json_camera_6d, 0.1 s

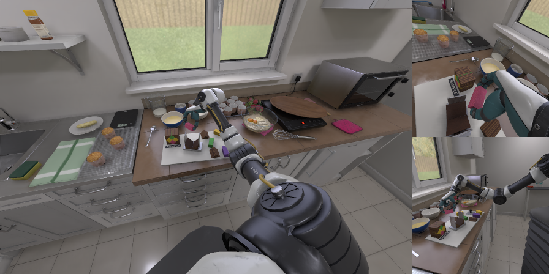R -89 -66 770, -23 85 47, -75 -46 47, 54, tips 15 12 125, 24 80 125, 6 81 125, -10 41 61, -21 40 55. Base. Head -40 43. Camera 1527, 0 -72 -69
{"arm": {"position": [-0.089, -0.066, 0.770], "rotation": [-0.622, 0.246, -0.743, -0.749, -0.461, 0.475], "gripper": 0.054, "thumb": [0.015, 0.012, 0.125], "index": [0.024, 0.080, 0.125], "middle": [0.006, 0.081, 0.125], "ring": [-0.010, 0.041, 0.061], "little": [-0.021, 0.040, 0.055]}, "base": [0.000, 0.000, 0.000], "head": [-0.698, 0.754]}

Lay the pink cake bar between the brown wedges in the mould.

{"arm": {"position": [-0.085, -0.062, 0.758], "rotation": [-0.704, 0.103, -0.703, -0.637, -0.531, 0.560], "gripper": 0.039, "thumb": [0.016, 0.017, 0.125], "index": [0.023, 0.078, 0.125], "middle": [0.006, 0.080, 0.125], "ring": [-0.010, 0.041, 0.061], "little": [-0.021, 0.040, 0.056]}, "base": [0.000, 0.000, 0.000], "head": [-0.698, 0.754]}
